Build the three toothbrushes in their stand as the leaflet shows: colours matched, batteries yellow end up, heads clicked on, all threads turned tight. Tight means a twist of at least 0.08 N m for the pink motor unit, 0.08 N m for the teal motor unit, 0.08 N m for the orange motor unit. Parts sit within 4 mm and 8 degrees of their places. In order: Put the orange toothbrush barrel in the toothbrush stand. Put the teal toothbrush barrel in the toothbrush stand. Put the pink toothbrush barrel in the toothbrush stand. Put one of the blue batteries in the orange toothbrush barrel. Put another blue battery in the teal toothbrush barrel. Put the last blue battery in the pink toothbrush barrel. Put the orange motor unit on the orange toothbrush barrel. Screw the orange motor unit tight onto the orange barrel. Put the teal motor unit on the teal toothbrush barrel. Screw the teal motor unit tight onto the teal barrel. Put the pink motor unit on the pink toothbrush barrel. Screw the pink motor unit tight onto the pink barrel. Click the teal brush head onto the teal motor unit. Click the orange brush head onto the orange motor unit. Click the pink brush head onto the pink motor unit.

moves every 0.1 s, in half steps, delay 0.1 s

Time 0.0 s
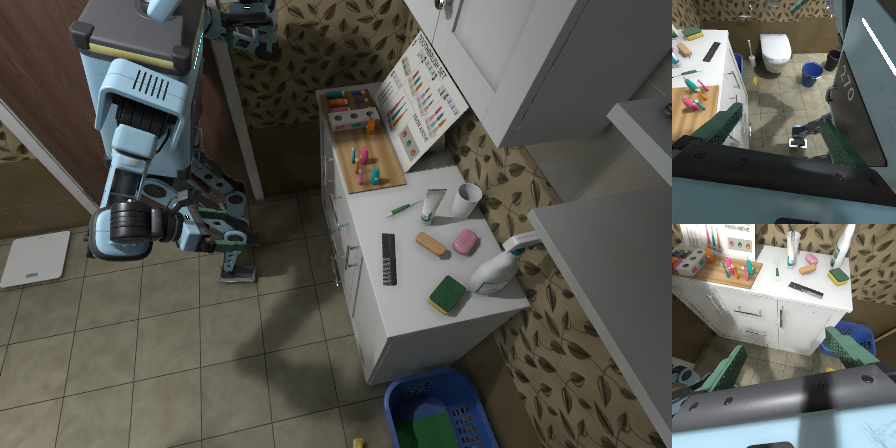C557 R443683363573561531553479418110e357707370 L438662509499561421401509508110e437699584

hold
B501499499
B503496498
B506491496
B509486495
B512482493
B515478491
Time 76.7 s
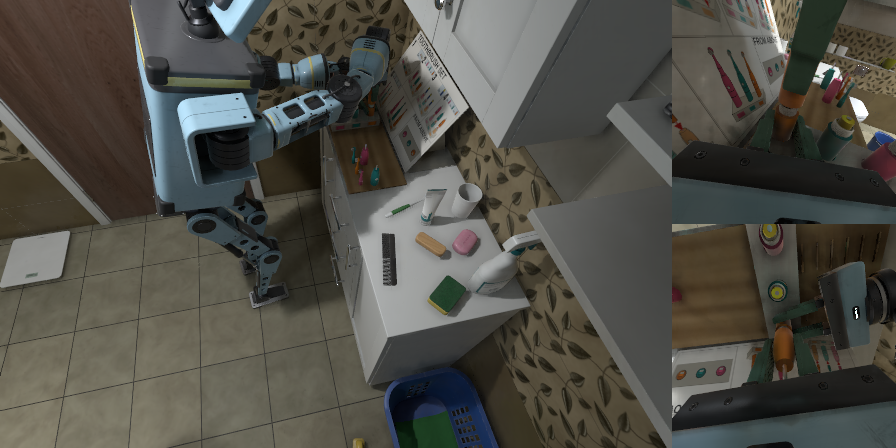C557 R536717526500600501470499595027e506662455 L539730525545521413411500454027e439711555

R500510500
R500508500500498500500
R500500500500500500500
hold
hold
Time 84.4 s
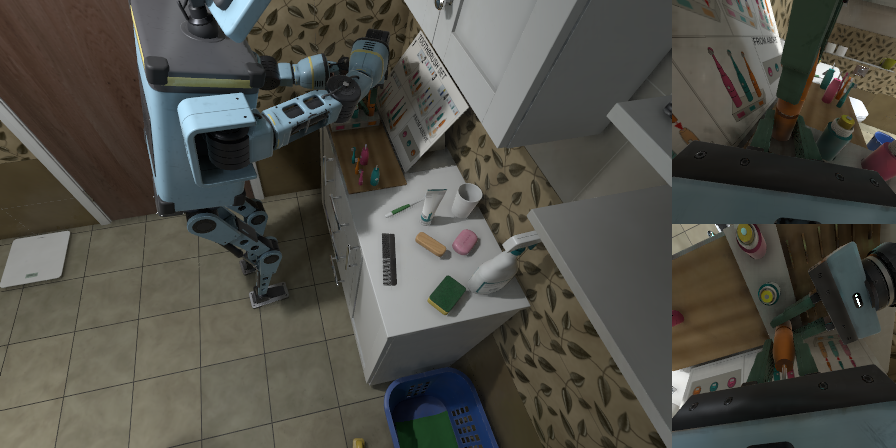C557 R536719526500600500498500600027e505663456 L539730525545521413411500454027e439711555

R498500501503612500500
R498500501503614500500
R498500501504612502500
R498500501504612502500
R500500500503614500500
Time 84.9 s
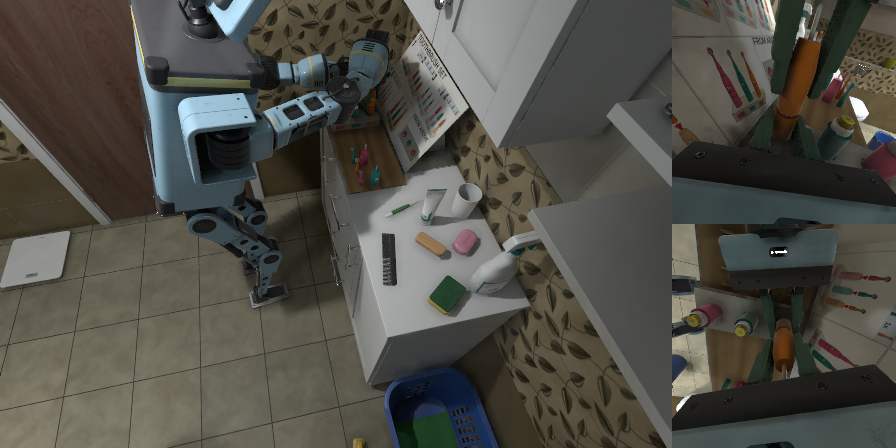C557 R536719526499600500586500551027e505664456 L539730525545521413411501454027e439711555

R500500500503614500500
R500500500503614500500
R498500501503614500500e497512500
R498500501503614500500
R498500501504612502500
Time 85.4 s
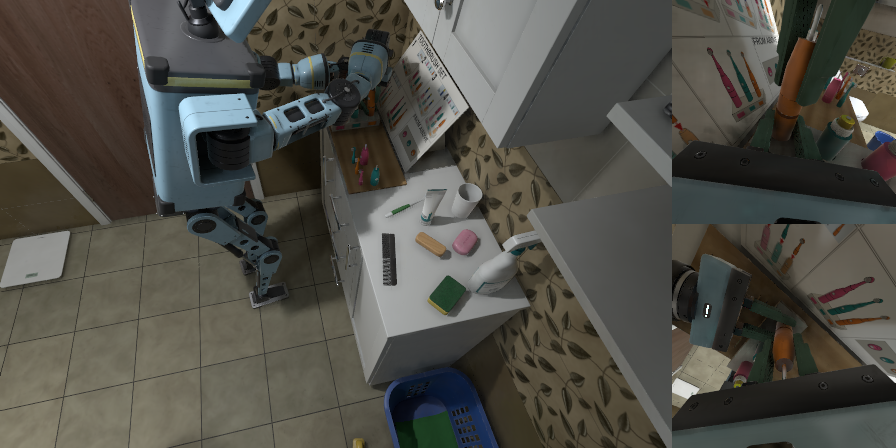C557 R536719526500600500586500449027e505665456 L539730525545521413411500454027e439711555

R498498501504612502500
R498498501504612502500
R498498501504612502500
R498498501504614502500
R500498503504614502500
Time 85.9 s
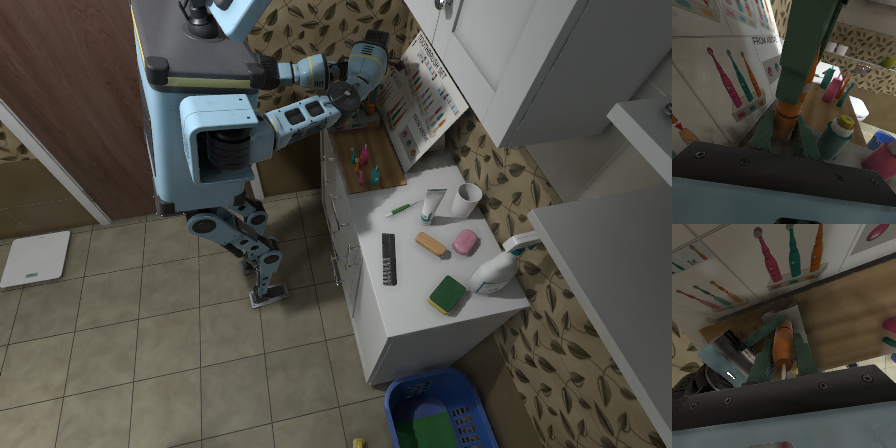C557 R536719526500600501498501400027e505667456 L539730525545521413411501454027e439711555

R500498503503612500500
R498498501503612500500
R498500501504604502500
R501500502504586502500
R501498502503558500500
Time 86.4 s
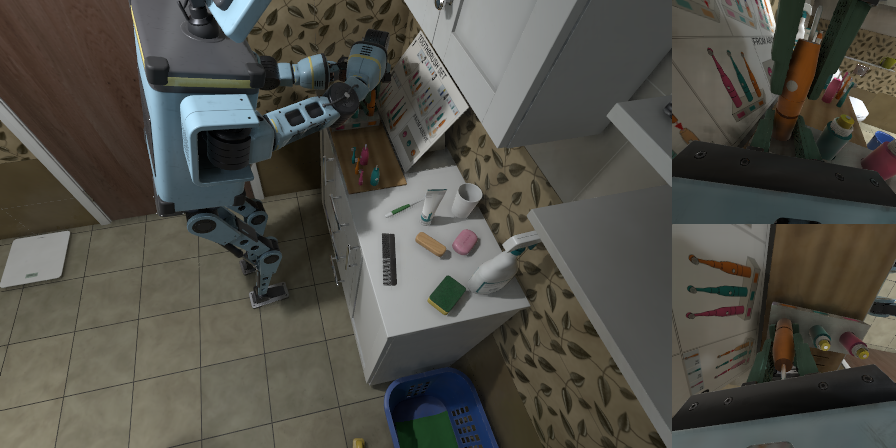C557 R536719526500600500415500448027e504668457 L538730525545521413411500454027e439711555

R501498502502526499500
hold
hold
R500498500502500499510
R498498501502500499508
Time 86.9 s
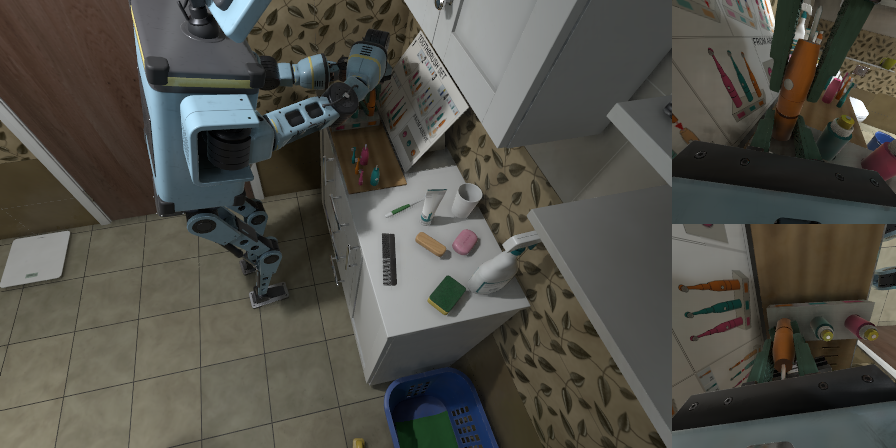C557 R536719526500600500407500464028e503669457 L539730525545521413411500454027e439711555

Re497508502
hold
R502502499500496500500
R502502499500472500500
R500500500497444500500
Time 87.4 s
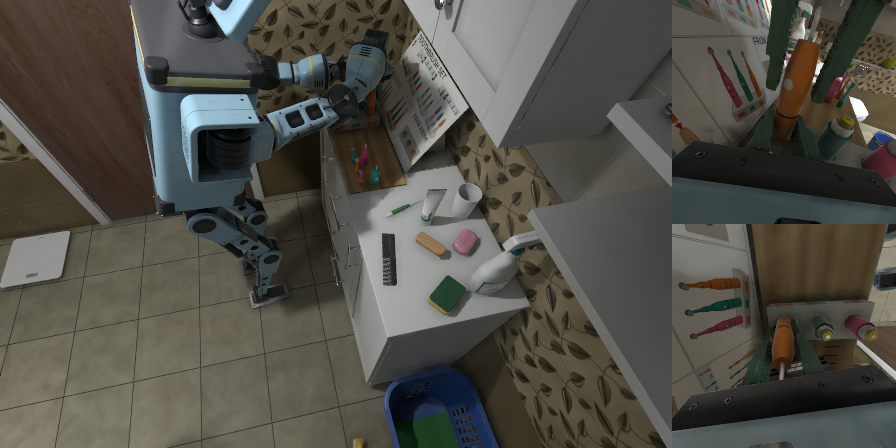C557 R536719526500600501408500461035e503670457 L539730525545521413411500454027e439711555

R500500500497418500500
R500500500497400500500
R502500499499392498500
R502500499499390498500
R500500500497390500500
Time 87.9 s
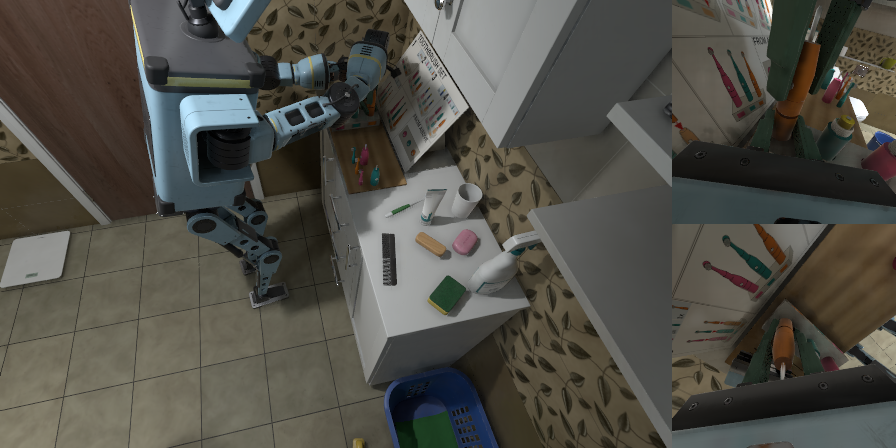C557 R536719526500600501469501405035e504668456 L539730525545521413411500454027e439711555

R498500501497390500500
R498500501497390500500
R502500499497388500500
R500500500499390498500
R500500500499390498500
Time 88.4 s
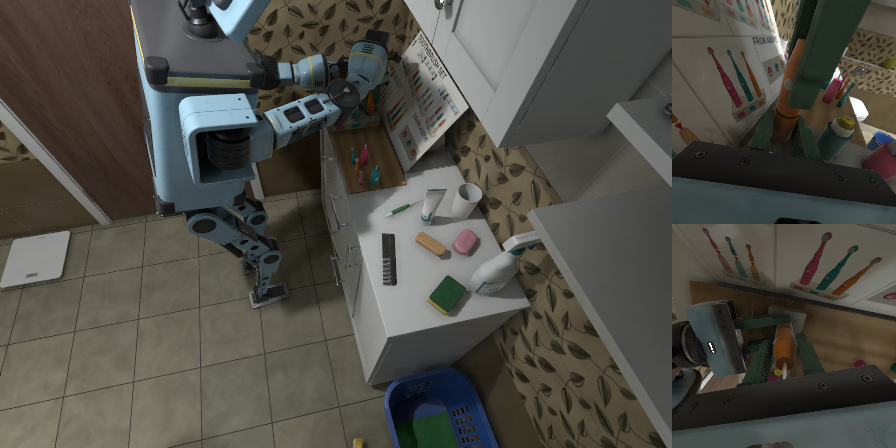C557 R536719526500600501566501425035e505666456 L539730525545521413411500454027e439711555

R500500500497390500500
R500500500497390500500e498500504
R500500500497390500500
R502500499497390500500
R503500500497390500500
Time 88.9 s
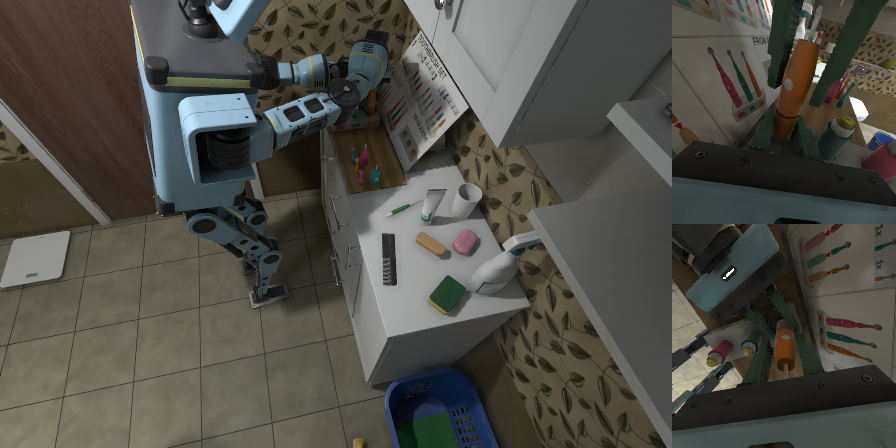C557 R536719526499600500598500518035e505665456 L539730525545521413411500454027e439711555

R500500500497390500500
R498500501499390498500
R500500500499390498500
R502500499497390500500
R502500499497390500500
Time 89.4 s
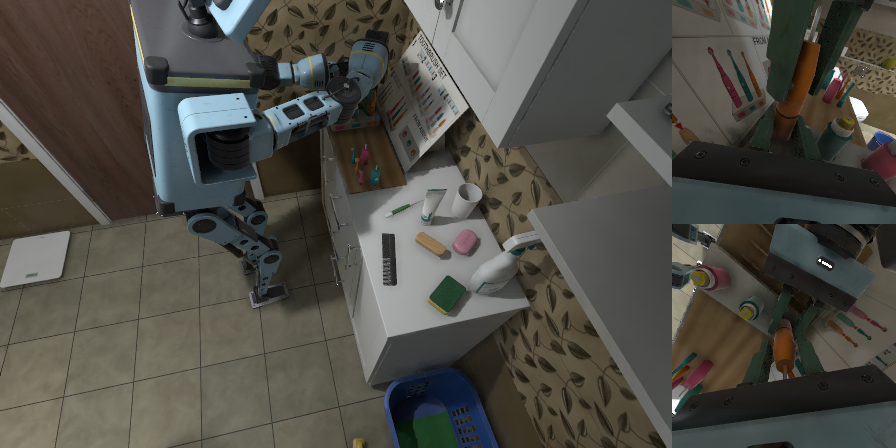C557 R536719526500600501535499594035e506663455 L539730525545521413411500454027e439711555

R500500500497390500500
R500500500497392500500
R500500500497408500500
R500500500497430500489
R500500500500460500500
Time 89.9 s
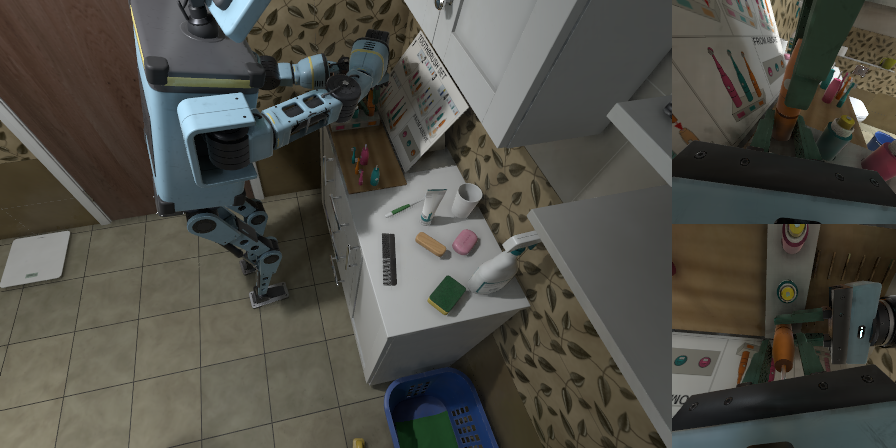C557 R536719526500600500445500583033e506662456 L539730525545521413411500454027e439711555

hold
hold
R500500500500506500496
R500500500500528500500
R500500500501556502500
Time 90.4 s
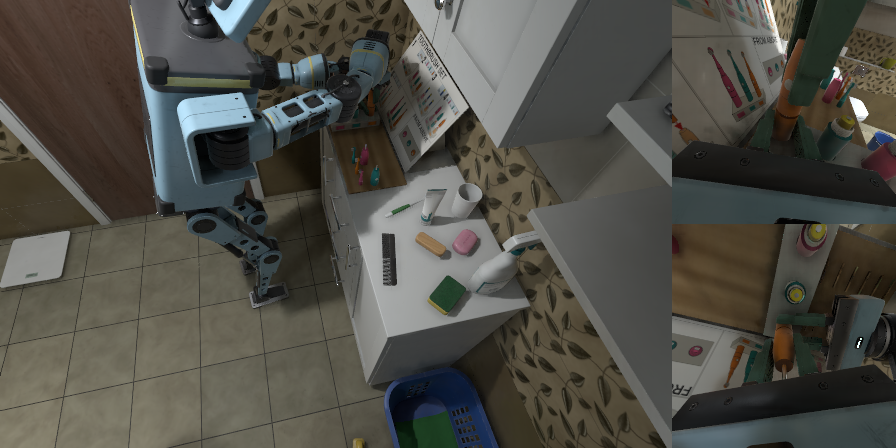C557 R536719526500600500439500579027e506662455 L539730525545521413411500454027e439711555

R500500500501584502500e497510502
R498500501503604500500
R498500501503610500500
R500500500504612502500
R500500500504614502500
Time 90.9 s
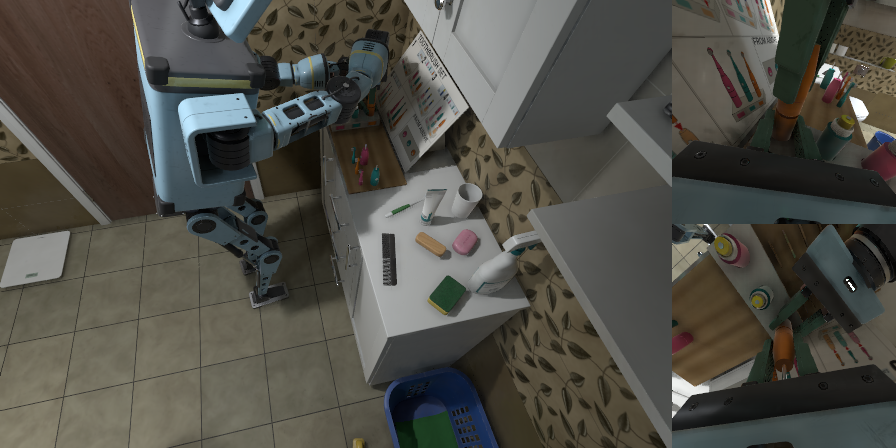C557 R536719526500600500521500598027e505663456 L539730525545521413411500454027e439712555

R500500500503614500500
R498500501503612500500
R498500501503612500500
R500500500503612500500
R500500500503612500500
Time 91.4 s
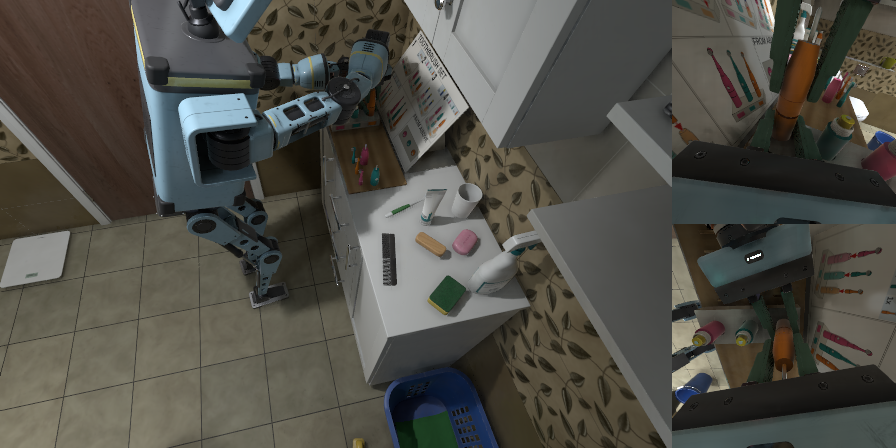C557 R536719526500600500596500529027e505664456 L539730525545521413411501454027e439712555

R500500500503614500500
R498500501503614500500
R498500501503614500500
R498500501504612502500e497512500
R498500501504612502500
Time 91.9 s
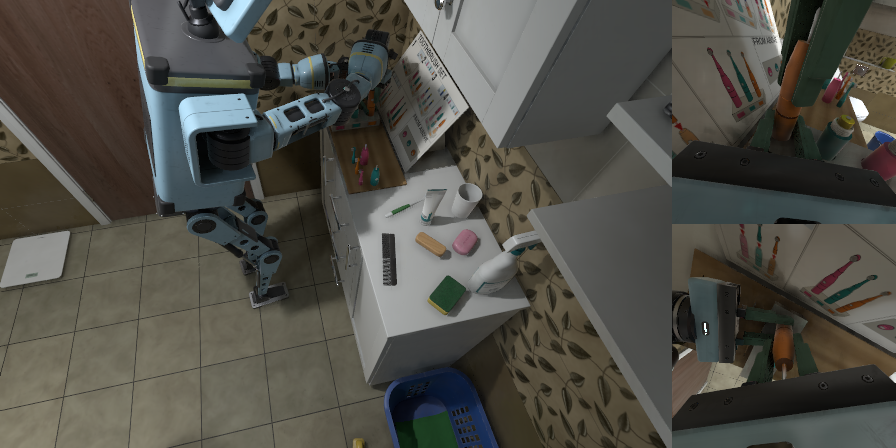C557 R536719526500600500572500431027e505665456 L539730525545521413411500454027e439711555

R498500501503614500500
R498498501503612500500
R498498501504612502500
R500498503504614502500
R500500503504610502500
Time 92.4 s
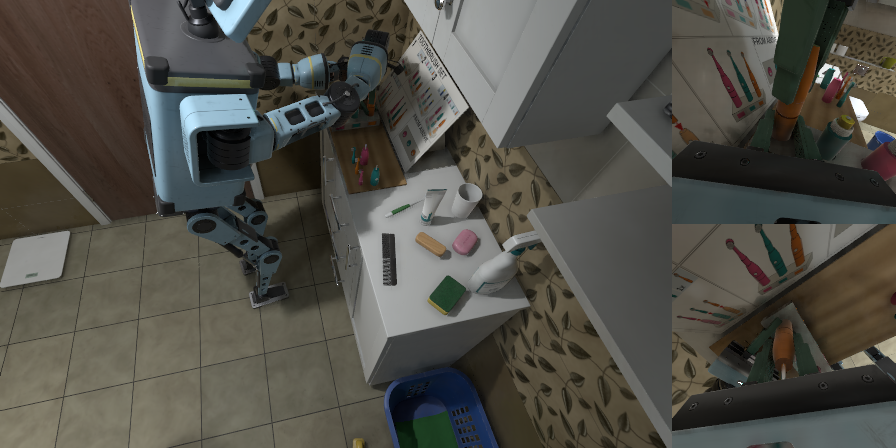C557 R536719526500600500475500403027e504668456 L539730525545521413411501454027e439711555

R498498501503594500500
R500498500503572500500
R500498500503540500500
hold
R500498503500502500500
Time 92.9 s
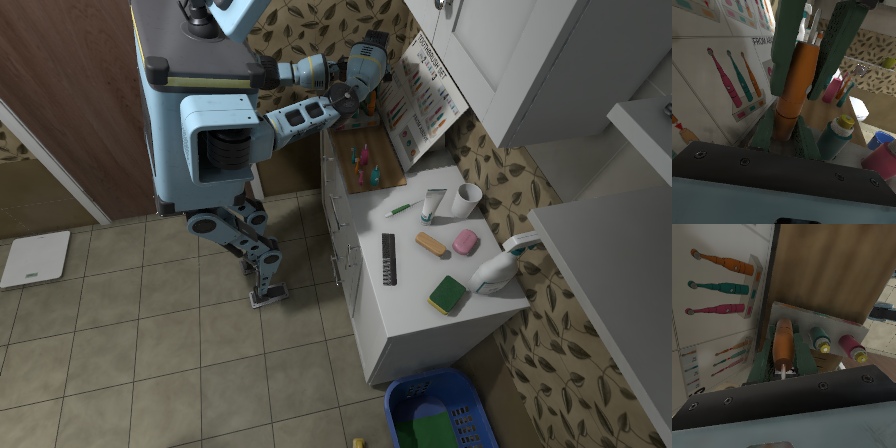C557 R536719526500600500422500438027e504669456 L539730525545521413411501454027e439711555

hold
hold
R500498500503500500510
R500498500503500500508
hold
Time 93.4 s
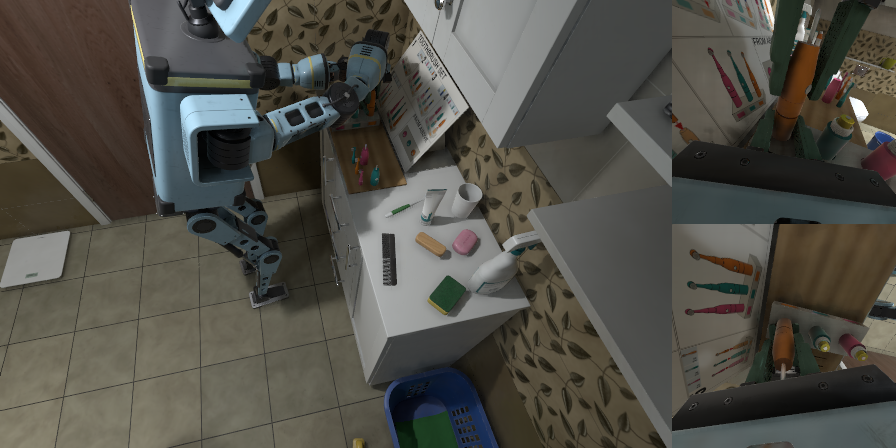C557 R536719526500600501421500438036e504668457 L539730525545521413411500454027e439711555

hold
R500502500500496500500
R500502500499470498500
R500500500499440498500
R502500499497412500500
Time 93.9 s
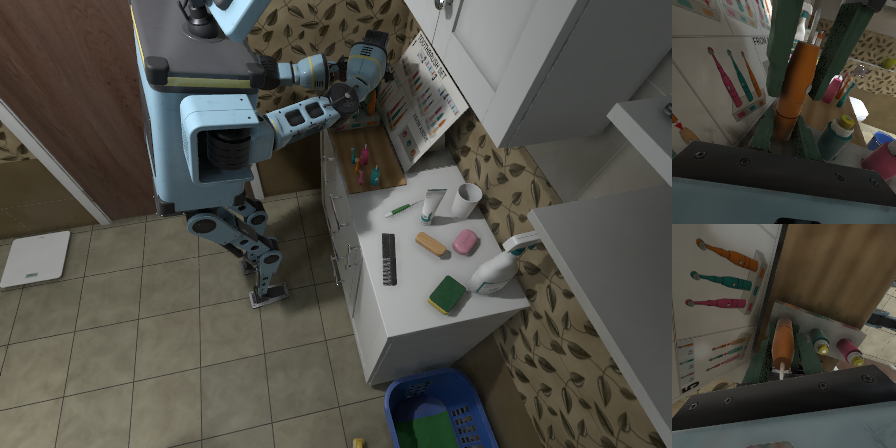C557 R536719526500600501432501427035e504669456 L539730525545521413411500454027e439711555

R502500499497394500500
R500500500497384500500e500500500
R500500500497382500500
R498502501497382500500
R501500502499382498500
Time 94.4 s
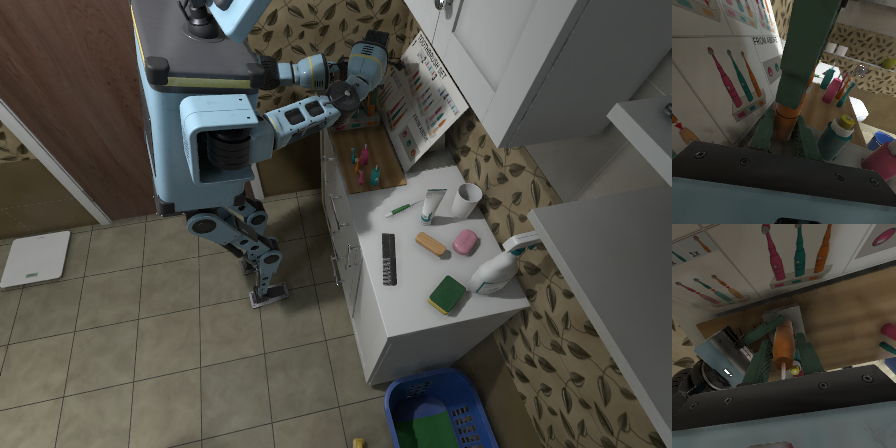C557 R536719526499600500526501404035e504667456 L539730525545521413411500454027e439711555

R502500499499382498500
R502498499497382500500
R500500500497382500500
R500500500497382500500
R500500500499382498500
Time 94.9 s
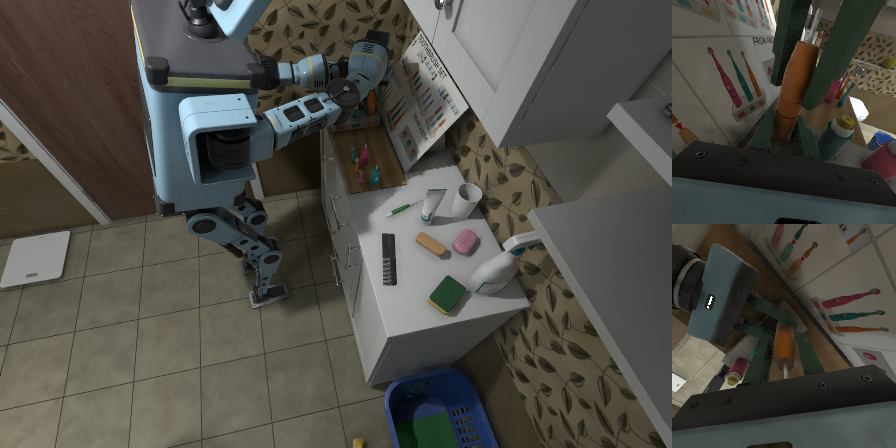C557 R536719526499600500598501481035e505665456 L539730525545521413411500454027e439711555

R502500499499384498500
R502500499497382500500
R500500500497382500500
R498500501497384500500
R500500500497386500500
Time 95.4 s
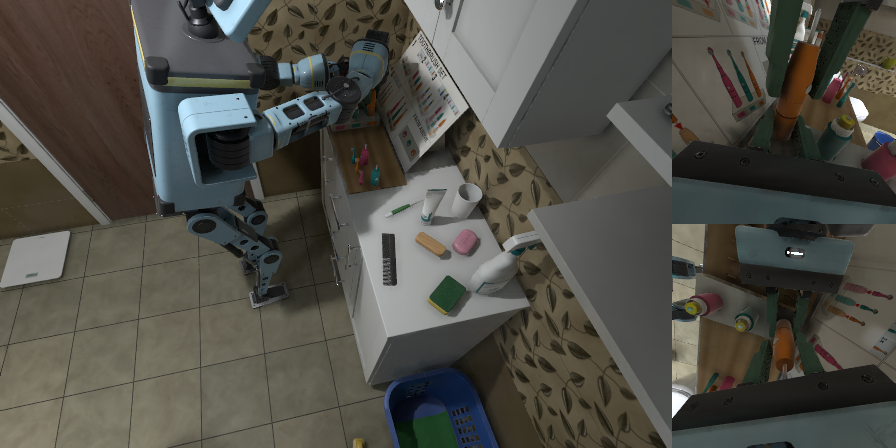C557 R536719526500600500562500579035e506663456 L539730525545521413411500454027e439711555

R500500500497402500500
R502500499499424498489e500504500
R500500500500458500500
R500500500500486500500
R500502500500498500500
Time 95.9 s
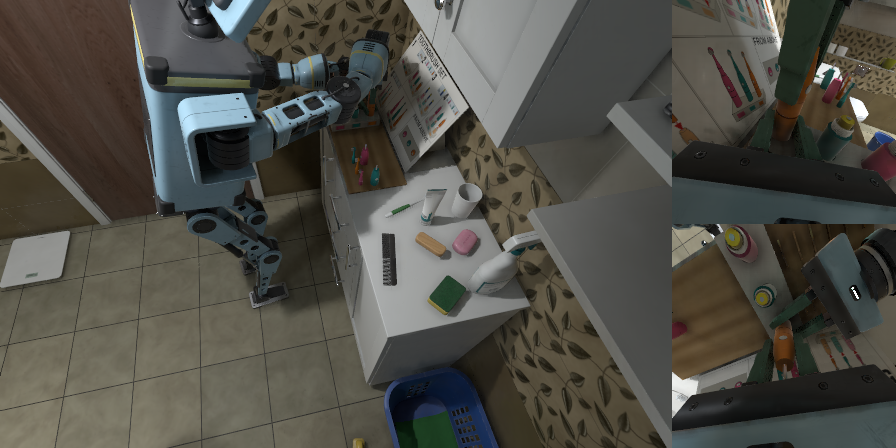C557 R536719526500600500499500600027e505663456 L539730525545521413411500454027e439711555

R500502500500504500500
R500502500500530500496
R500502500501560502500
R500502500501588502500
R500502500503608500500
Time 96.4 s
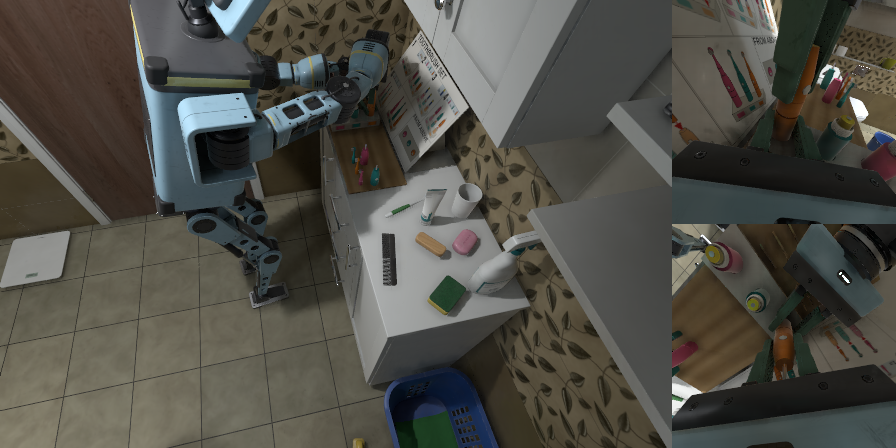C557 R536719526500600500529500596027e505663456 L539730525545521413411500454027e439711555

R500502500503616500500
R500502500504618502500
R498502501504616502500
R498500501503618500500
R500500500503618500500
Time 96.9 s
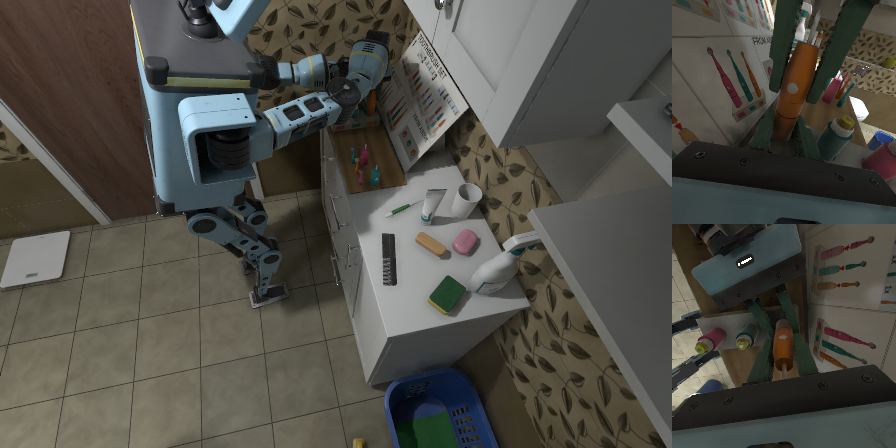C557 R536719526500600501598500519027e505664456 L539730525545521413411500454027e439711555

R500500500504618502500
R500500500504618502500
R498500501501616502500e495512504
R498500501501618502500
R498500501504618502500
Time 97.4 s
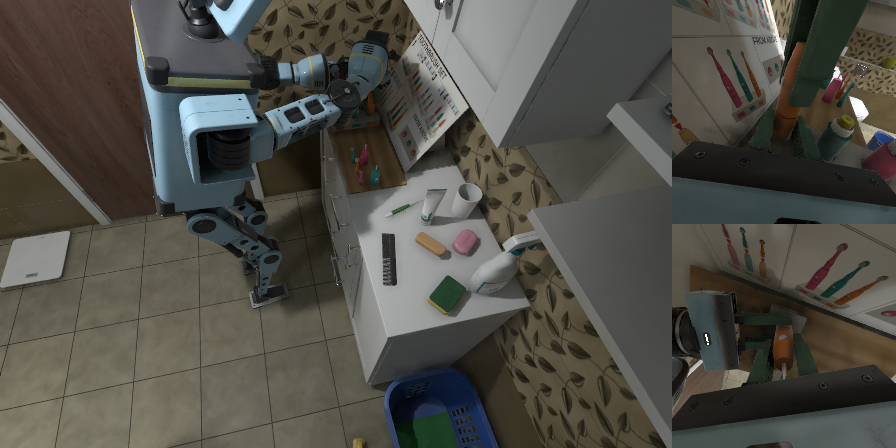C557 R536719526500600500561500421027e505666456 L539730525545521413411500454027e439711555

R498500501504618502500
R498500501504618502500
R498500501504618502500
R498500501504614502500
R500500503503598500500
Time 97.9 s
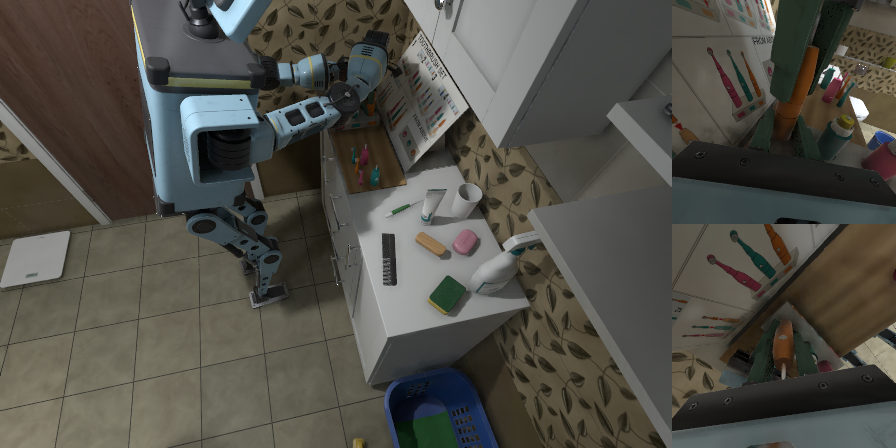C557 R536719526500600500457500410027e504668456 L539730525545521413411501454027e439712555

R500500503503578500500
R500500503503560500500
R498500501503550500500
R498500501503546500500
R500500503503546500500
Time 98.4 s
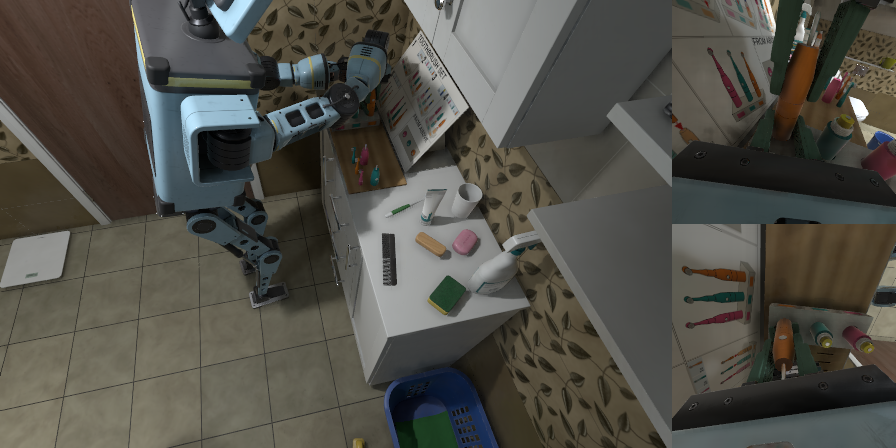C557 R536720526500600500411500454027e504669457 L538730525545521413411501454027e439712555

R500500503503546500500
R501498502503544500500
R501498502503544500500
R500500500500542500500
R500500500500528500500
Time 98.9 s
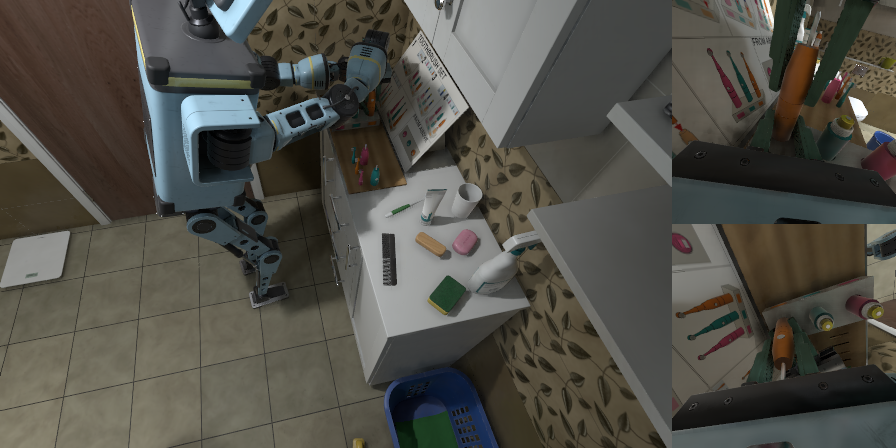C557 R536719526500600501400500493027e503670457 L539730525544521413411500455027e439712555

hold
hold
R502500499500500500511 L501500502500498500513
hold
hold
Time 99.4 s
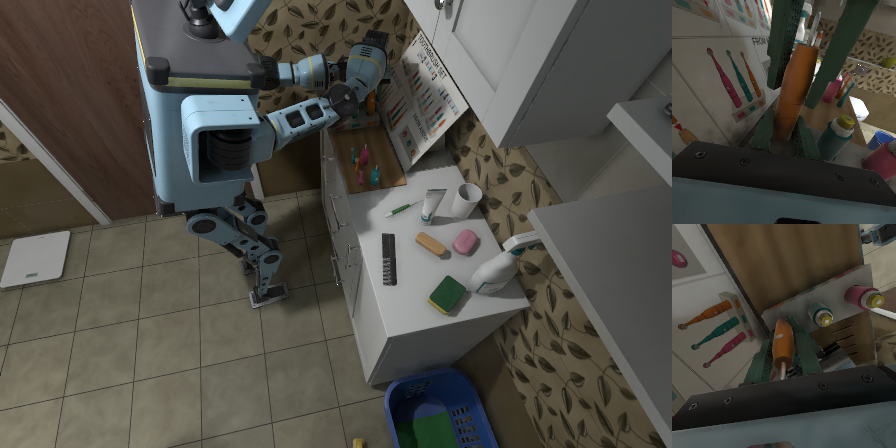C557 R536719526500600501400500501038e503670457 L539730525545521413411501454033e439712555

R500500500
R500494500 L498500504
R499466498e498490501 L487496522
R499436498e504478499 L475490544
R499420488500492500500e516474488 L467488555
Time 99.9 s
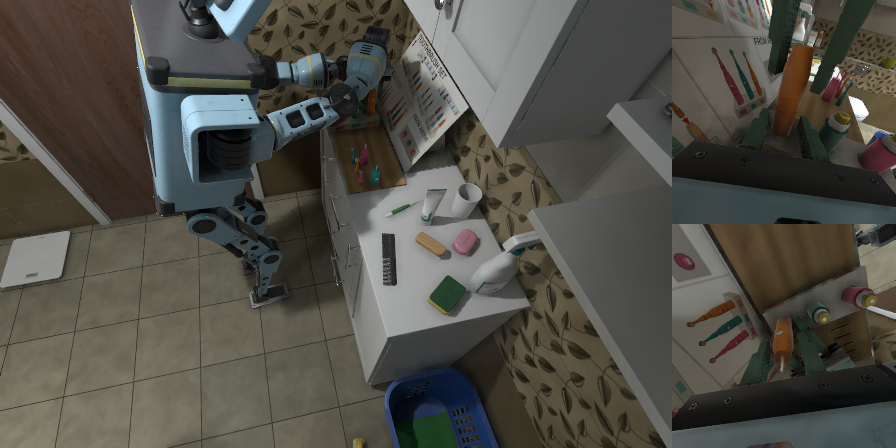C557 R536714526500600501400500501038e503669457 L537729528545521413411501454040e438712556

R499424468498478501503 L458494554
R499450443500458500500 L451494535
R499484418497442500500e552524413 L441500512500502500500
R498504401497430500500e561512389 L442502493
R497508387498418501500e563482365 L457498470
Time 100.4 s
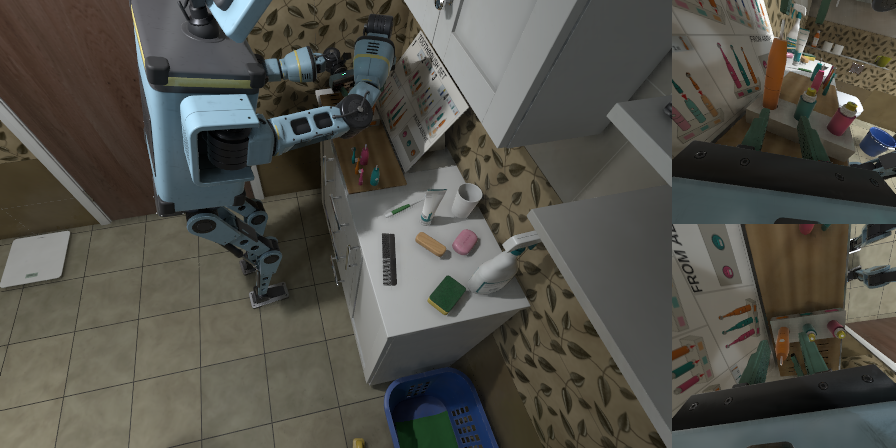C557 R536701512501600501406501467041e512668445 L524728537545521413411501454040e426714563

R498516374497410502500e555462351 L472500456
R497524367497406502500e538472354 L487500470
R496532368495406504500
R496536372497408502500 L500500500
R496540375497410502500
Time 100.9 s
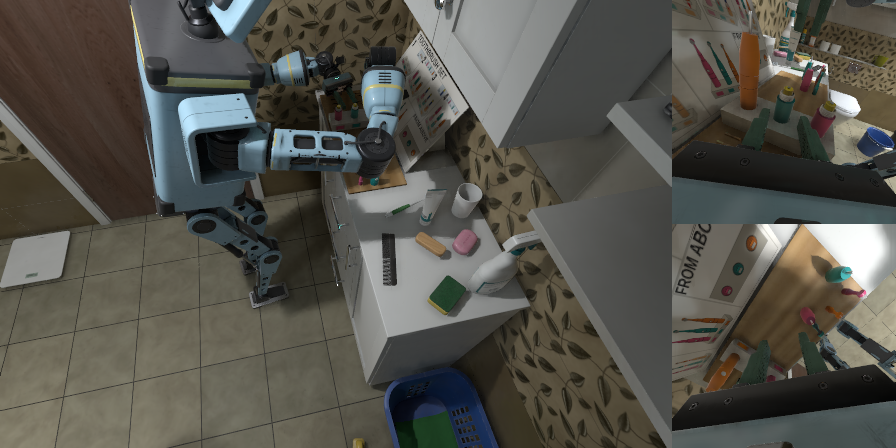C557 R536706479501600500462500407041e524664407 L519728531545521413411501454040e418718562

R497542380498412501500
R498542388498418501500
R498536408498434501500
R497526437498454501500
R498512471498476501500
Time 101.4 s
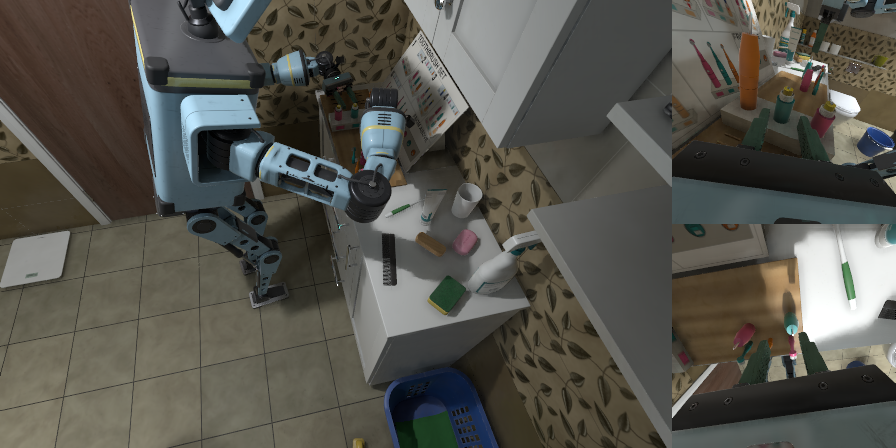C557 R535716450500600500532500405041e520667377 L519728531545521413411501454040e418718562

R500502493
hold
hold
R504530502 L511504482500500503500
R508562504 L519508466
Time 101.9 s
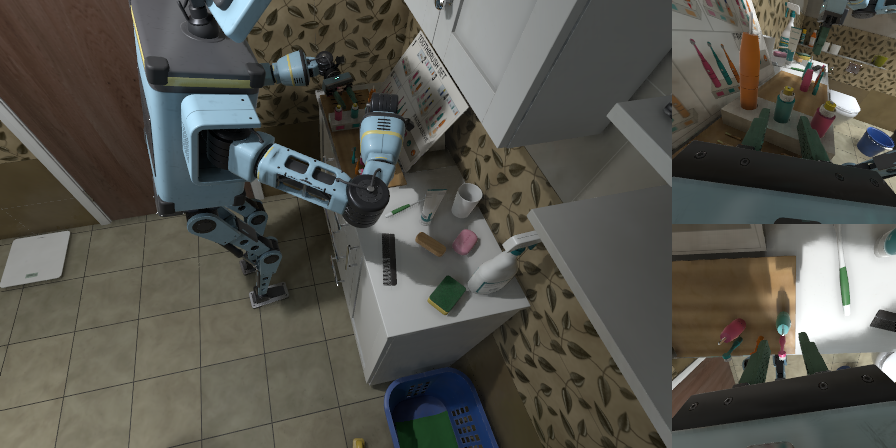C557 R535717448500600500538500408041e518667373 L519728531545521413411501454040e418718562

R506574501 L519510466
R503566500 L514506475
R498554501 L510504477
R498542501 L510504480
R500524500 L506504488
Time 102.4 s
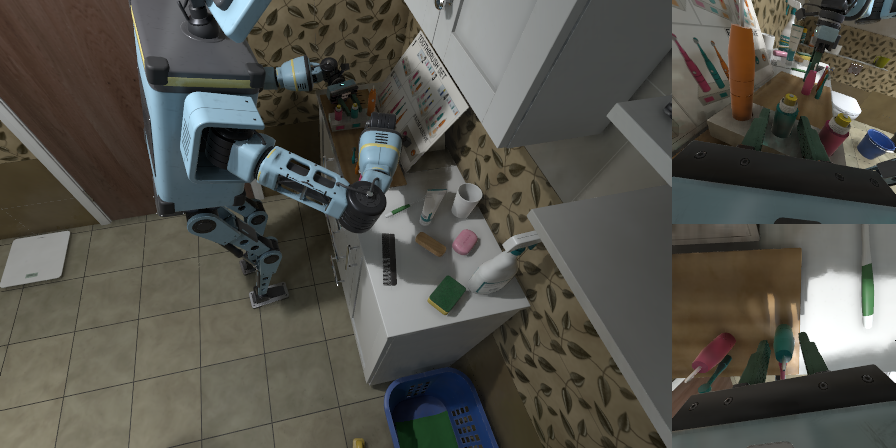C557 R536735448499600500538500407041e517674374 L523730522544521413411500454040e422719558

R502508499502500499460
L500500500
hold
hold
L500498500500500500460
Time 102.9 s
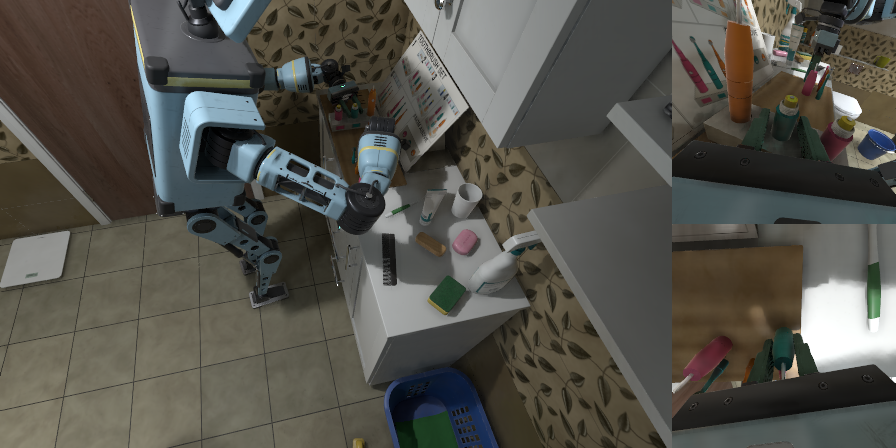C557 R536737448500600500538500407027e516676374 L524730522545521413411500454040e422719557

hold
L500500500
hold
R498494501
R500468503500498500500
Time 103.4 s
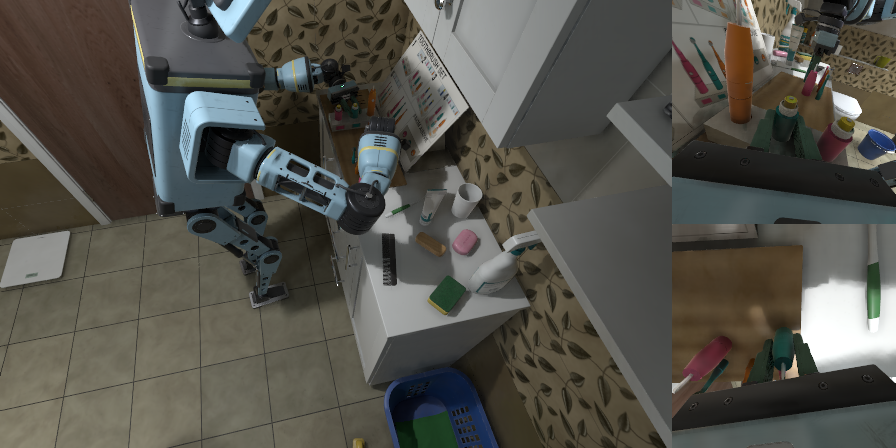C557 R536737448500600500538500407026e516676374 L524730522545521413411500454027e422719557

R500436510499492498500
R494416535499472498500e522460529
R488410564498448501500
R485418586498426501500
R483436600498414501500
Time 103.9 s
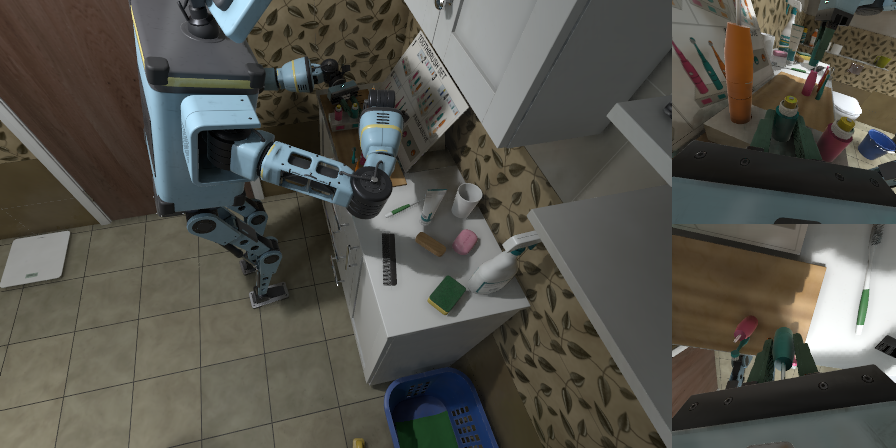C557 R534718458500600500563500422026e521668380 L524730522545521413411500454027e422720557

R482458609499408498500
R480474613499406498500
R480488613499404498500
R480496613500404500500
R481502614500402500500
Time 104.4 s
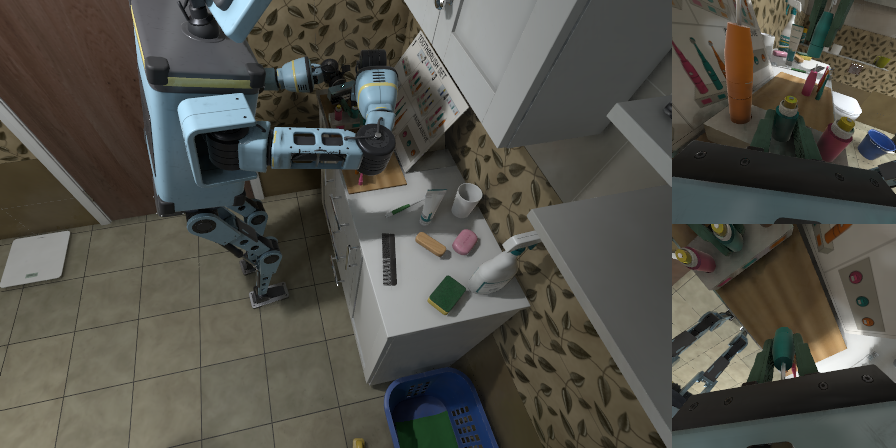C557 R529709488500600499600500499026e525663409 L524730522545521413411500454027e422720557

R480506613500402497500
R482506612500404497500
R482506606500410500500
R485512584500430500500
R492516556502452499500
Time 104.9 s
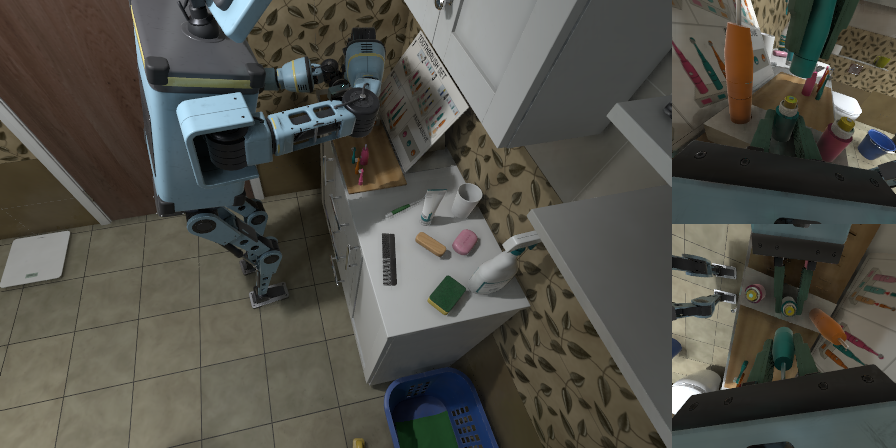C557 R523711517499600499566501575026e517659439 L524730522545521413411500454027e422720557

R498512527502474499500
hold
hold
hold
hold
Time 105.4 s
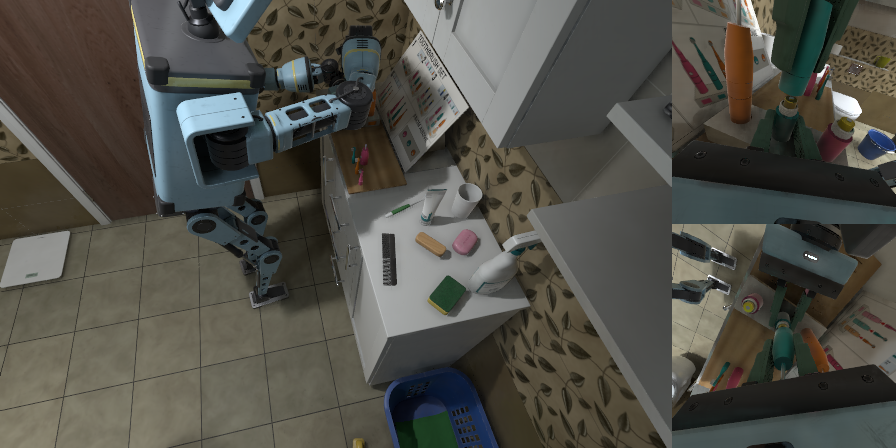C557 R523713522500600500552500585026e513660446 L524730522545521413411500454027e422720557

R498504501
R498508501
R497512502
R497512502
R497510502
R498510501
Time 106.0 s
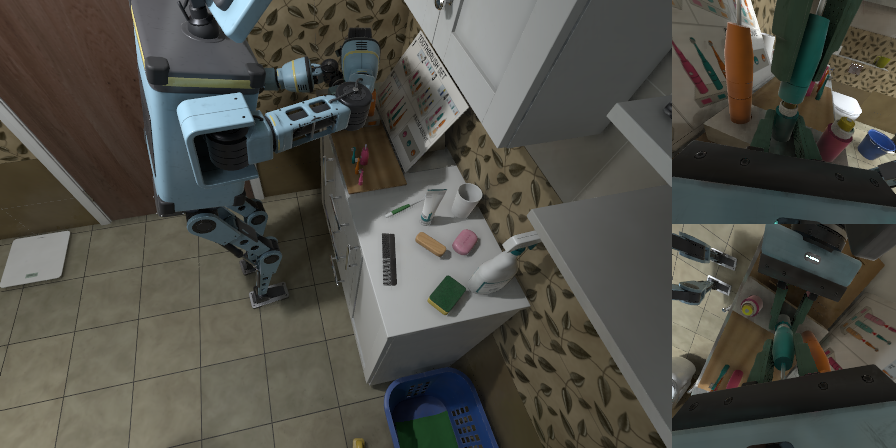C557 R522715523500600500553500585026e513661446 L524730522545521413411500454027e422720557

R498512501
R500512500
R500510500
R500508500
R500506500
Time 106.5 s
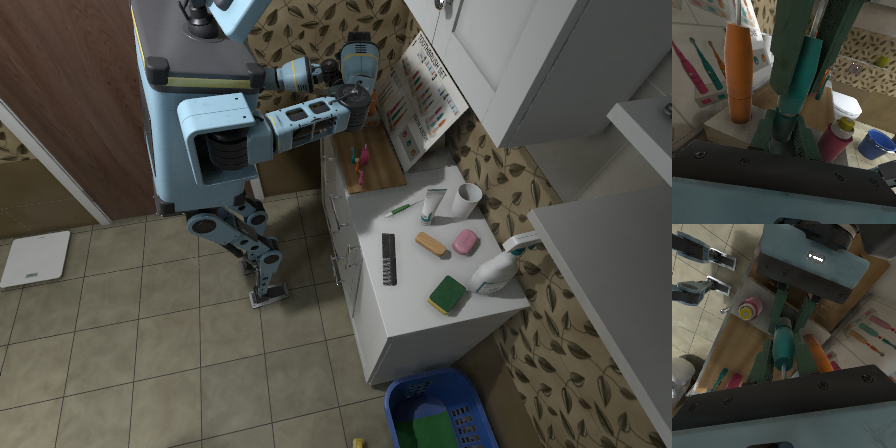C557 R522718523499600500553500585027e512662446 L524730522545521413411500454027e422720557

R500500500 L500500500500500500500
hold
hold
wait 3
R501500502502528499500
R501502502502558499500
